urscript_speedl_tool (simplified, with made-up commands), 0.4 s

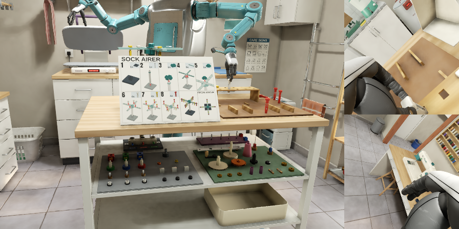R -658 -103 1928, 0 100 0, -59 0 -81, 96, tips 15 -12 123, 21 106 124, 4 106 125. L 317 187 1413, 0 100 2, -18 -1 98, 7, tips 16 -30 124, 16 -60 125, 7 -45 63. Base. Camera 1208, 1 27 96, 100 -2 0

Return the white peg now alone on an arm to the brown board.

right: speedl(in_tool([0.000, 0.000, 0.000, 0.00, 0.00, 0.00]), a=5)
right: rq_move(0)
right: set_thumb([0.000, 0.000, 0.000])
right: set_index([0.000, 0.000, 0.000])
right: set_middle([0.000, 0.000, 0.000])
left: speedl(in_tool([0.003, -0.001, 0.086, 0.00, 0.00, 0.00]), a=5)
left: rq_move(255)
left: set_thumb([0.000, 0.000, 0.000])
left: set_index([0.000, 0.000, 0.000])
left: set_middle([0.000, 0.000, 0.000])
set_base([0.000, 0.000, 0.000])
